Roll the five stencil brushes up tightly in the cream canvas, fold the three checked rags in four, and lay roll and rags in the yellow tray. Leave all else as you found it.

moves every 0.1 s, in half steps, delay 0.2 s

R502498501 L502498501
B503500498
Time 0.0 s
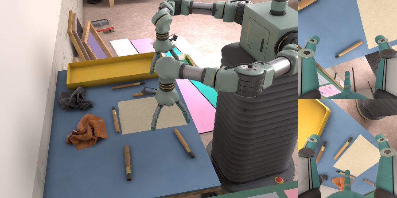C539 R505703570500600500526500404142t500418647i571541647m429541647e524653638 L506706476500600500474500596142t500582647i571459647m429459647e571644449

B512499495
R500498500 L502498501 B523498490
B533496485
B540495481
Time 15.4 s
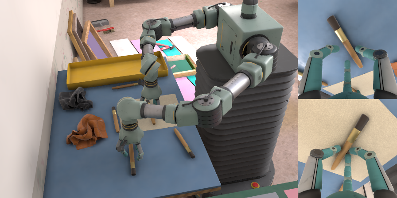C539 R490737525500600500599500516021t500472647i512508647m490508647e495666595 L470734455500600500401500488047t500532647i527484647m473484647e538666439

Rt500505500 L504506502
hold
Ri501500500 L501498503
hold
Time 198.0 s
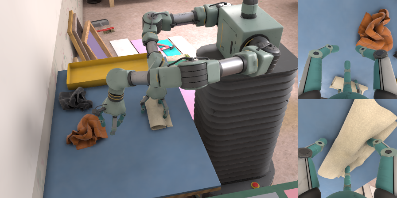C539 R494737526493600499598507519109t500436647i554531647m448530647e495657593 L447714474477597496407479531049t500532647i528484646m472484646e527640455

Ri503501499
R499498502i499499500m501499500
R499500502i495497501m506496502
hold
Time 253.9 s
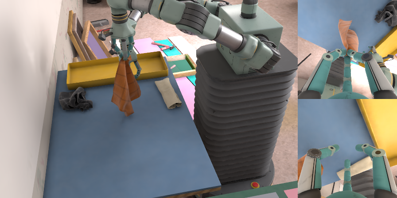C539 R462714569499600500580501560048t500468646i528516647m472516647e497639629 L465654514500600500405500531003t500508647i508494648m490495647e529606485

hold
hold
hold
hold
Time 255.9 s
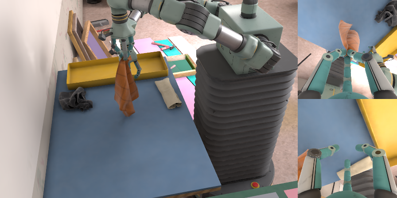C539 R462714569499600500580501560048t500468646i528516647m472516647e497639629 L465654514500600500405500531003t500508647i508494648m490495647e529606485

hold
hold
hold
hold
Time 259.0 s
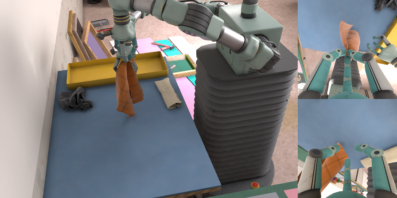C539 R460706553498591459593517533044t500470647i526515647m474515647e498649638 L467654510500600500420500560003t500508647i508494648m490495647e531605480

R499482468473514492500 L509498491500520500500
R499482468473514492500 L509498491500520500500
R499480468473514492500 L509498491500520500500
R498480470474514490500 L508498490500520500500
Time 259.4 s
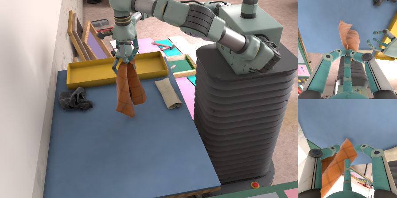C539 R460703547497583444596517521044t500470647i526515647m474515647e498654640 L468654508500600500428500569003t500508647i508494648m490495647e532604478

R499480468474512490500 L508498490500520500500
R499482468474512490500 L508498490500520500500
R499484468472512489500 L510498490500520500500
R499482468472512489500 L509498491500520500500
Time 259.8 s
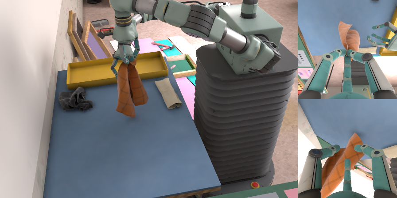C539 R459699541497573432598514510044t500470647i526515647m474515647e499660641 L469654507500600500437500578003t500508647i508494648m490495647e533604477

R499482468473510487500 L509498491500520500500
R499482468474508488500 L508498490500520500500
R500484470476508489500 L508498490500518500500
R500486475480508491500 L507498492500516500500
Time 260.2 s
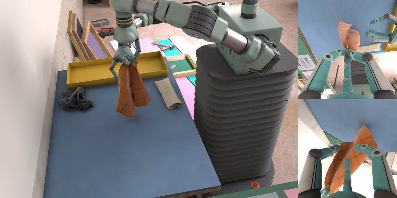C539 R458696535496560420600508502044t500470647i526515647m474515647e499666641 L470654505500600500448500585003t500508647i508494648m490495647e534604475

R502488480483506493500 L507498495500512500500
R503490486488504493500 L506496497500508500500
hold
R502494496
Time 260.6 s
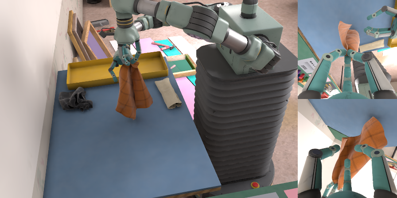C539 R458694530496550413600502496044t500470647i526515647m474515647e499672639 L470654504500600500457500590003t500508647i508494648m490495647e534604474

hold
R503498499
hold
hold
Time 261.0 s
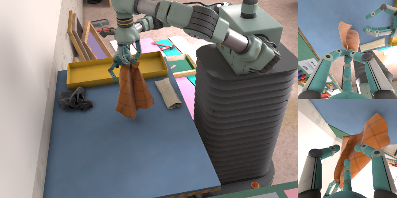C539 R458693529496547412600500495044t500470647i526515647m474515647e499673639 L471654504500600500458500591003t500508647i508494648m490495647e535604474

hold
hold
hold
hold
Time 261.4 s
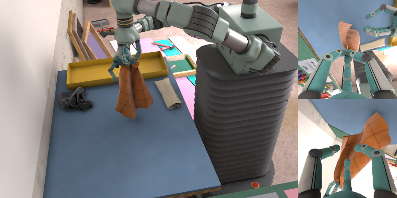C539 R458693529496547412600500495044t500470647i526515647m474515647e499673639 L471654504500600500458500591003t500508647i508494648m490495647e535604474

hold
hold
hold
hold
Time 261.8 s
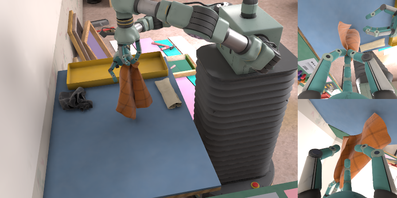C539 R458693529496547412600500495044t500470647i526515647m474515647e499673639 L471654504500600500458500591003t500508647i508494648m490495647e535604474

R503498495
R504502489
R504506480
R504508472499502502500
R504510468
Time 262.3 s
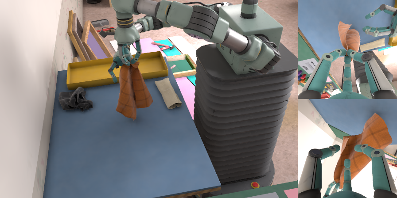C539 R458693528496547412600500495044t500470647i526515647m474515647e499673638 L471654504500600500458500591003t500508647i508494648m490495647e534604474

R504512463
R504512463500502500500
R503512461
R502512462500502500500
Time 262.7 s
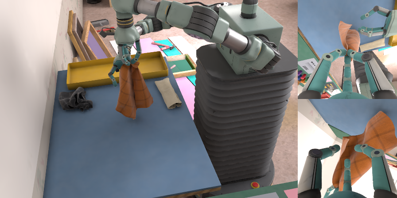C539 R458696523495547412600500495044t500470647i526515647m474515647e498675634 L471654504500600500458500591003t500508647i508494648m490495647e534604474

R502514462
R504512463500502500500
R504512463
R504510468499504502500
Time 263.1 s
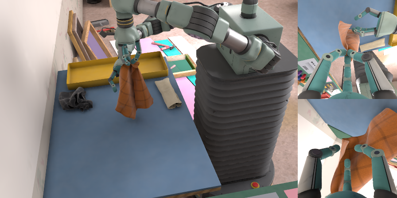C539 R458698516494547412600500494044t500470647i526515647m474515647e497676629 L471654504500600500458500591003t500508647i508494648m490495647e535604474

R504510472
R504506480
R504504484
hold
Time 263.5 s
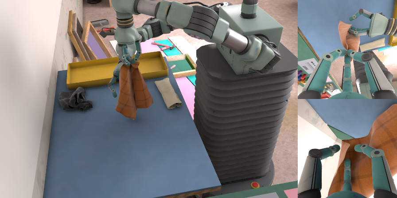C539 R458701510493547412600501492044t500470647i526515647m474515647e496677624 L471654503500600500458500591003t500508647i508494648m490495647e535604474

hold
hold
hold
hold
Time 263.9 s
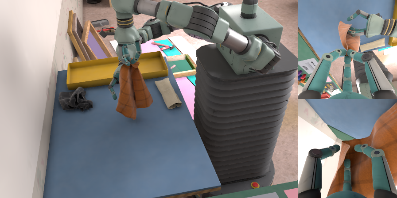C539 R458702508493547412600501492044t500470647i526515647m474515647e496677622 L471654503500600500458500591003t500508647i508494648m490495647e535604474

hold
R504496502
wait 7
Rt500505500i495497500m505497500
hold
R503498499t500506500i495497500m505497500
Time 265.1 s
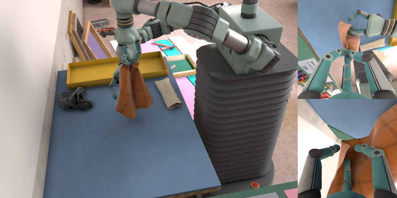C539 R458702508493547412600501492043t500470647i526515647m474515647e496677622 L471654503500600500458500591003t500508647i508494648m490495647e535604474

Rt500505500i495497500m505497500
Rt500505500i495497500m505497500
Rt500505500i495497500m505497500
Rt500505500i495497500m505497500
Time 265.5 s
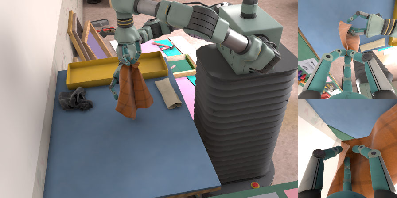C539 R458702508493547412600501492029t500478647i519511647m481511647e496677622 L471654503500600500458500591003t500508647i508494648m490495647e535604474

Rt500505500i495497500m505497500
Rt500505500i495497500m505497500
Rt500505500i495497500m505497500
Rt500505500i495497500m505497500
